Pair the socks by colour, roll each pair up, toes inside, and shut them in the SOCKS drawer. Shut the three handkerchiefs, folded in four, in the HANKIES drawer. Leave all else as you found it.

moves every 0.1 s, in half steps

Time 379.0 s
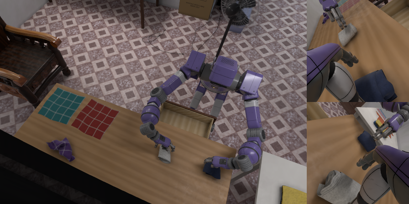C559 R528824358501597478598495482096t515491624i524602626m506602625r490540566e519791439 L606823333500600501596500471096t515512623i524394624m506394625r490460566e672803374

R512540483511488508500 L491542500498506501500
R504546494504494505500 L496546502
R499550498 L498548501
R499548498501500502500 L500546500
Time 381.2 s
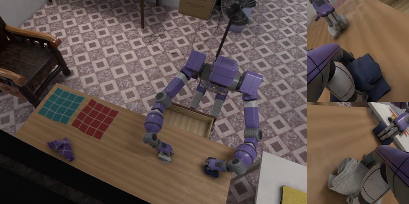C559 R529840356498599483599500487042t515518624i524576625m506575625r490540566e526794432 L605840333500600500595500469042t515479624i524421625m506421625r490460566e672809377

Rt500509500i500490500m500495500 Lt500499500i500512500m500512500
Ri500495500m500494500 Lt500498500i500505500m500505500
Rt500503500i500496500 Lt500497500i500505500m500505500
Rt500500499i500499500m500499500
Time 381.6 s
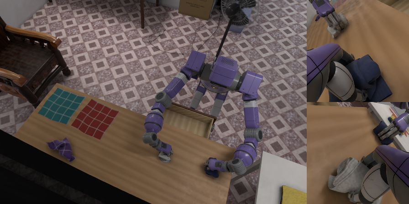C559 R529840356498599483599500487028t515524625i524568626m506568626r490540566e526794432 L605840333500600500595500469031t515477625i524430626m506430626r490460566e672809377

Rt500505499i499496500m500497499r500500499 Lt501498499
Rt500507499i499496499m500496498r500500497 Lt501494499i499505499m500504499r500499498
Lm500504499r500500497
Rt500505499i500497499r500500497 Lr500500497
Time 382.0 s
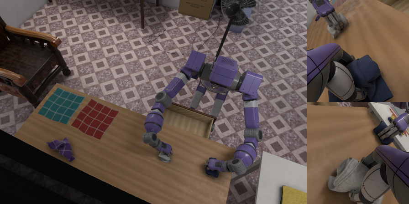C559 R529840356498599483599500487023t515527624i523565625m506566625r490540563e526794432 L605840333500600500595500469024t515473624i523434625m506434625r490459564e672809377

Rr500500497 Lt500495499i500503499m500503499r500500497
Lt500497499r500500497
Rr500501498 Lt500498500i500502500r500499498
Lt500499500i500501500m500501500r500499500
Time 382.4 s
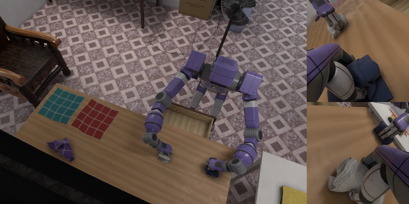C559 R529840356498599483599500487022t515528624i524564625m506566625r490541560e526794432 L605840333500600500595500469023t515473624i524435625m506434625r490459561e672809377

Rr500501499 Lt500499500r500500501
Lr500500502
Lt500499500
Lr500500502
hold
Lt500496500i500502500m500502500
Lt500494499i500503500m500503499r500500499
Lm500504499r500500498
Lt501494499i499504499m500504499r500500497
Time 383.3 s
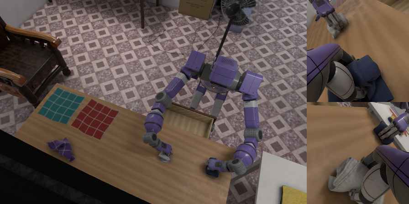C559 R529840356498599483599500487022t515528624i524564625m506566625r490541559e526794432 L605840333500600500595500469021t515472624i524436626m506436625r490459562e672809377

hold
Lr500499498
Lt500495499i500503499m500503499
R500498500 L500498500
R500488500 L500488500r500500499
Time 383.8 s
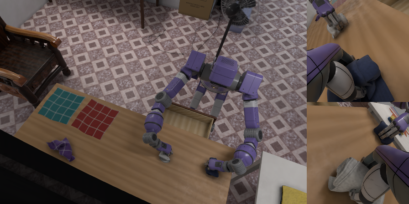C559 R529840356498599483599500487022t515528624i524564625m506566625r490541559e526794433 L605839333500600500595500469019t515471624i524438625m507436625r490458559e672809377

R498476501 L498474501
R498464505i500498500 L498460501t501495499
R499456507t500503500 L497452504
R498456514500502500500 L497450508
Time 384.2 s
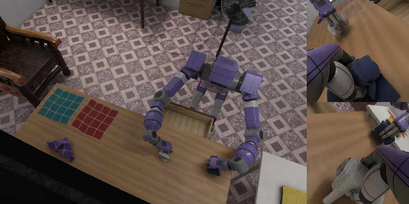C559 R529831357497599483599500487021t515528624i524564625m506565625r490541559e524791434 L605830334500600500595500469018t515471624i524438625m507437625r490458559e671806376

R500460522502506499500t500504500i500498500m500498500 L498452514502502499500
R499464536504508498500 L500452527
R502468550505510497500t500503499 L501454539500502500500
R504472560505510497500m500498500r500500501 L505462548500504500500
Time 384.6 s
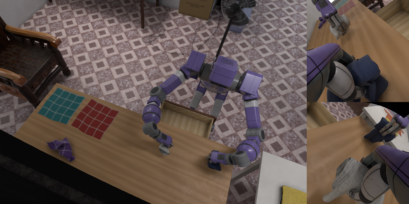C559 R529824366497599486598500480021t515529624i524563626m507565625r490541559e517792442 L605820341500600500594500467018t515471624i524438625m507437625r490458559e673804375

R507478565505510497500t500502500r500500502 L506468555
R508486567505510497500t500501500r500499503 L505478557502502499500
R510492566505510497500 L505488557502502499500
R511496561506508499500r500499502 L504494554504502503500
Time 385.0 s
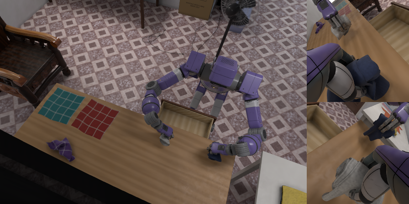C559 R531821381497599489596500473022t515527624i524563626m507565625r490540562e509795456 L606816353500600500594500466018t515471624i524438625m507437625r490458559e677807377

R512498558507506501500 L503498552503502505500
R512500557506504499500r500500502 L503500552503502505500
R512502558504504500500 L502500555503504505500
R514502558505504502500 L499500554503504507500
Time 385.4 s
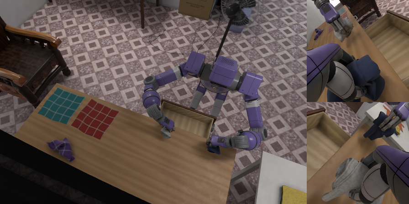C559 R533821394495600493595503470022t515527624i524563626m507565625r490540564e505796468 L606816365496600501593505464018t515471624i524438625m507437625r490458559e681811380

R515500559507506501500 L498500556505502506500
R514500558504506500500 L498500556504502505500
R515502559504504500500 L498500556503502505500
R517502558506504499500 L499500558503502505500
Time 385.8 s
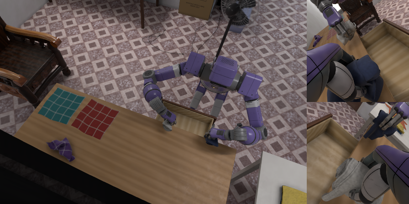C559 R537821407494600497594505466022t515527624i524563626m507565625r490540564e503794480 L606816378491600504592510463018t515470624i524438625m507437625r490458559e684815383

R518502560505506502500 L498500561503502505500
R518502560505504502500 L496500562503502505500
R520502559504504500500 L496500562503502507500
R520502555504504500500 L494500558
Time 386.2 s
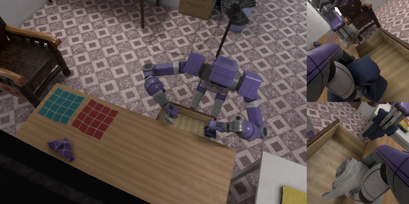C559 R541822420492600501592507463022t515527624i524563626m507565625r490540564e502790493 L605816391487599505591514462018t515470624i524438625m507437625r490458559e686819387

R518502547504504500500 L496500551504502503500
R513502536504504500500 L495500540504502503500m500503499
R509502524 L498500528502502504500
R506502513 Li500503500
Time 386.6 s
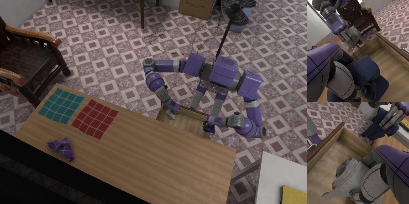C559 R544822427492600503592509461022t515527624i524563626m507565625r490540564e502786500 L604816399485599507590517461017t515470624i524438625m507438625r490458559e686821388

L500500504
R500500500 L500500500t500495499
hold
Lt500497500m499502500r500500501
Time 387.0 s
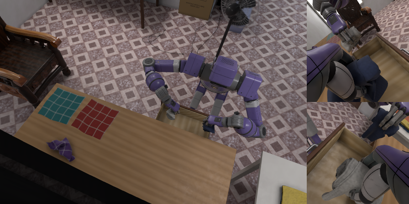C559 R544822428492600503592508461022t515527624i524563626m507565625r490540564e502785501 L604816399485599507590517461017t515470624i524438625m507438625r490458559e686821389

Li499502500r500501502
Lt500498500
Lt500497499r500501502
Lr500500502
Li500502499r500500502
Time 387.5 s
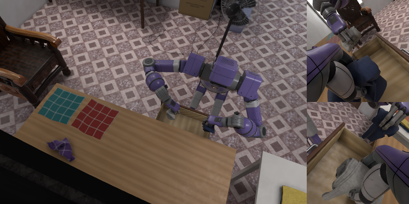C559 R544822428492600503592508461022t515527624i524563626m507565625r490540564e502785501 L604816399485599507590517461018t515471625i523439626m506438625r490459562e686821389

Lr500500502
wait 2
Lr500500501
Lt500497500
hold
R503502501t501505499i499497499m500497499
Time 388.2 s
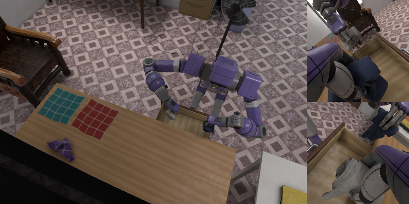C559 R544822428492600503592508461022t515527624i524563626m507565625r490540564e502785501 L604816399485599507590517461018t515472625i524439625m506438625r490459564e686821389

R509504500499502498500t501507499i499496499r500500498
R518508500497502495500r500500497
R527512500496500491500
R535518499494502487500t501504499r500501498
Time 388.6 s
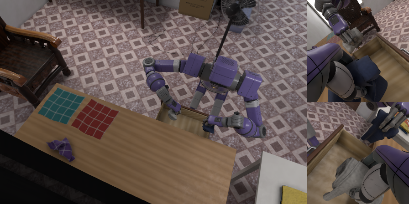C559 R548824428496600501592504460018t515529624i523562625m507564625r490540562e502786502 L604816399485599507590517461018t515472625i524439625m506438625r490459564e686821389

R538522500494502487500t500503499
R538524500496502487500t500502500i500498500
R535526499495502485500i500499500r500500501
R533528500493502486500t501502500r500499502
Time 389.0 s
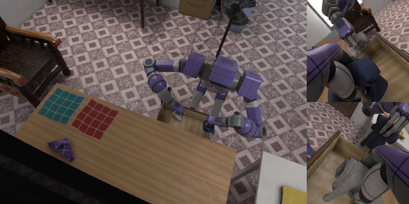C559 R556829427506600497591493459020t514528625i524562626m507564625r490541561e502788503 L604816399485599507590517461018t515472625i524439625m506438625r490459564e686821389

R530530499493502486500
R527532496493502486500r500500502
R524534495493502486500m500498500
R520534495494502487500
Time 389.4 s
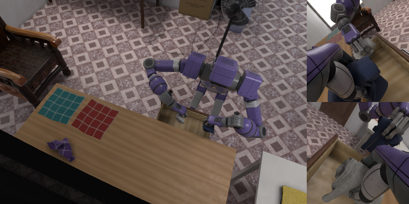C559 R563836426517598492589481458020t515528625i524562626m507564625r490541563e503790505 L604816399485599507590517461018t515472625i524439625m506438625r490459564e686821389

R519538493496500491500r500500501
R521542492497500493500
R519544493497500493500
R515544495495500494500
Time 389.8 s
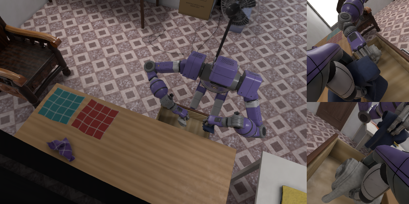C559 R567845425523597490587474459020t515528625i524562626m507563626r490541564e505797504 L604816399485599507590517461018t515472625i524439625m506438625r490459564e686821389

R512542497495500494500
R505542497497500493500
R496540502
R486538507r500499501
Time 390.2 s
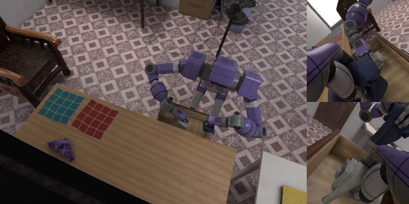C559 R569855424528595487586469459020t515528625i524562626m507563626r490541564e507802504 L604816399485599507590517461018t515472625i524439625m506438625r490459564e686821389

R475536512
R468532516501502502500
R468526516503500507500
R468524516506500513500
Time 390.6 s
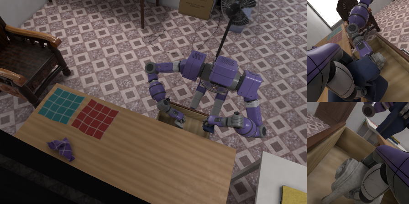C559 R562862427526596488587472459020t515528625i524562626m507563626r490540565e507801507 L604816399485599507590517461018t515472625i524439625m506438625r490459564e686821389

R466522516508500516500
R464518517509500518500
R465516515509500520500
R469518515509500520500
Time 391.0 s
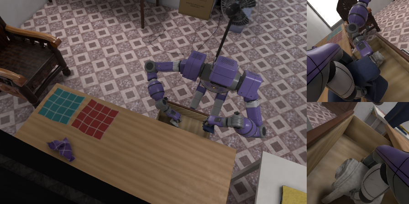C559 R554866431513599494589486458020t515528625i524562626m507563626r490540565e506797508 L604816399485599507590517461018t515472625i524439625m506438625r490459564e686821389

R473518513511500523500
R477514511512500525500
R478512510511500523500
R482510509509500520500
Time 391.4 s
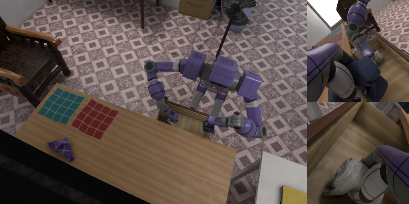C559 R548870434496600502590505457020t515528625i524562626m507563626r490540565e506797507 L604816399485599507590517461018t515472625i524439625m506438625r490459564e686821389

R487508506508500516500
R493506503505500511500
hold
Ri500498500
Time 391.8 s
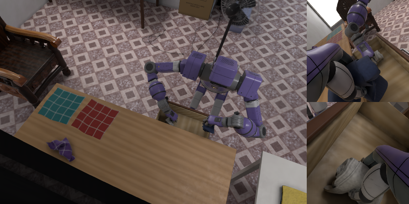C559 R546871435487599506589514457019t515528625i524562626m507563626r490540565e506798506 L604816399485599507590517461018t515472625i524439625m506438625r490459564e686821389

hold
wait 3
R498502501
R498506501499500498500
R496510502
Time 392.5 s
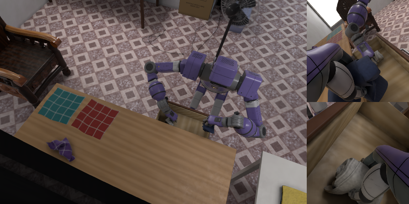C559 R545872435488599506589513457019t515528625i524561626m507563626r490540565e506798506 L604816399485599507590517461018t515472625i524439625m506438625r490459564e686821389

R496512502499500498500
R496510502
R496510502498500496500
R500498500500500500500
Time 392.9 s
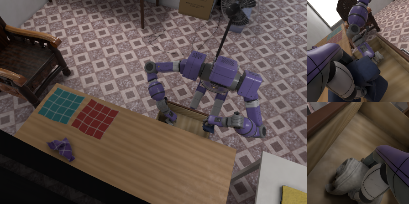C559 R545874435490599505590511457019t515528625i524561626m507563625r490540565e506798506 L604816399485599507590517461018t515472625i524439625m506438625r490459564e686821389

hold
hold
hold
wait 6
R501502502499500498500
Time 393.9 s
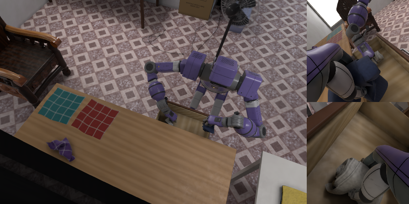C559 R545873435489599505590512457019t515528625i524561626m507563626r490540565e506798506 L604816399485599507590517461018t515472625i524439625m506438625r490459564e686821389

R501502502498500496500t500499500i500503500m500503500
Rt500487501i501516501m500515501r500500501
R498500501499500498500t500477500i500525500m500525500
R500500500498500496500t500478499i500525499m499524499
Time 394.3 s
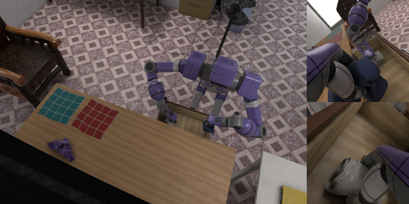C559 R545873436491600504590510457056t515511626i524582627m507582626r490540566e506798507 L604816399485599507590517461018t515472625i524439625m506438625r490459564e686821389

Rt500485499
R500500500499500498500t500494499
R498500501498500496500m500501500
hold
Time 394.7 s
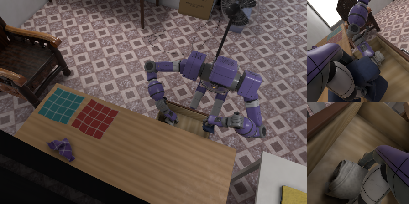C559 R545873435493600503590507457075t515502624i524592625m506592625r490540566e506797507 L604816399485599507590517461018t515472625i524439625m506438625r490459564e686821389

R500502500499498498500
R502502499498498496500
hold
R498500501499500498500
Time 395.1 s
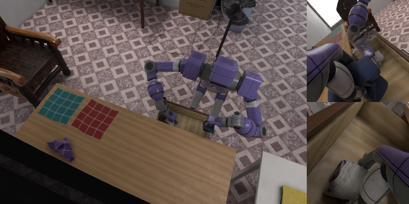C559 R545873435495600502591505458075t515502624i524592625m506592625r490540566e506797507 L604816399485599507590517461018t515472625i524439625m506438625r490459564e686821389

R498500501499500498500
R500500500498500496500
hold
R500500500499500498500
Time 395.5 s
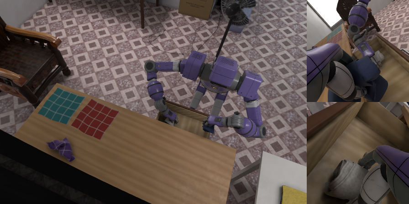C559 R545873435497600501591503458075t515502624i524592625m506592625r490540566e506797508 L604816399485599507590517461018t515472625i524439625m506438625r490459564e686821389

R500500500499500498500
R500500500498500496500
hold
hold
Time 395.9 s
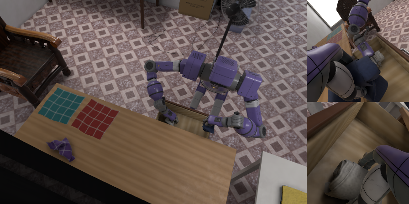C559 R545873435499600500591501458075t515502624i524592625m506592625r490540566e506797508 L604816399485599507590517461018t515472625i524439625m506438625r490459564e686821389

hold
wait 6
R500484500
R500464500
R498442501
